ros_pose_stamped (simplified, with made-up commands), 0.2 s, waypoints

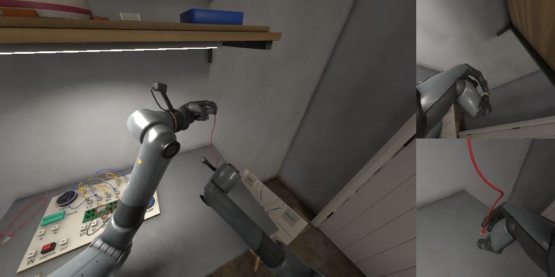R 551 -29 953, 24 43 -87, 77 -63 -10, 29, tips 16 24 124, 26 69 124, 6 70 124, -13 40 66. L 560 -26 1286, 19 -98 -1, -95 -19 25, 0, tips 17 -33 108, 25 -55 108, 6 -44 66, -14 -42 58. Base. Head 0 36. Camera 138 0 1470, 81 0 -59, 0 -100 0
right_pose: {position: {x: 0.5514, y: -0.0294, z: 0.9531}, orientation: {x: -0.880, y: -0.401, z: -0.206, w: 0.149}}
right_gripper: {position: 0.0287}
right_thumb: {thumb_x: 0.0164, thumb_y: 0.0243, thumb_z: 0.1237}
right_index: {index_x: 0.0256, index_y: 0.0695, index_z: 0.1244}
right_middle: {middle_x: 0.0056, middle_y: 0.0695, middle_z: 0.1245}
right_ring: {ring_x: -0.0131, ring_y: 0.0402, ring_z: 0.0665}
left_pose: {position: {x: 0.5601, y: -0.0260, z: 1.2864}, orientation: {x: 0.600, y: -0.378, z: 0.483, w: 0.514}}
left_gripper: {position: 0.0002}
left_thumb: {thumb_x: 0.0169, thumb_y: -0.0329, thumb_z: 0.1075}
left_index: {index_x: 0.0247, index_y: -0.0549, index_z: 0.1085}
left_middle: {middle_x: 0.0056, middle_y: -0.0443, middle_z: 0.0655}
left_ring: {ring_x: -0.0135, ring_y: -0.0425, ring_z: 0.0575}
base: {forward: 0.0000, left: 0.0000, turn_left: 0.000}
head: {pan: 0.002, tilt: 0.629}

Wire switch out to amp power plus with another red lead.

right_pose: {position: {x: 0.5514, y: -0.0295, z: 0.9530}, orientation: {x: -0.880, y: -0.401, z: -0.206, w: 0.149}}
right_gripper: {position: 0.0185}
right_thumb: {thumb_x: 0.0164, thumb_y: 0.0303, thumb_z: 0.1237}
right_index: {index_x: 0.0256, index_y: 0.0655, index_z: 0.1244}
right_middle: {middle_x: 0.0056, middle_y: 0.0645, middle_z: 0.1245}
right_ring: {ring_x: -0.0133, ring_y: 0.0402, ring_z: 0.0666}
left_gripper: {position: 0.0000}
left_thumb: {thumb_x: 0.0183, thumb_y: -0.0360, thumb_z: 0.1063}
left_index: {index_x: 0.0247, index_y: -0.0520, index_z: 0.1072}
left_middle: {middle_x: 0.0056, middle_y: -0.0443, middle_z: 0.0654}
left_ring: {ring_x: -0.0134, ring_y: -0.0425, ring_z: 0.0574}
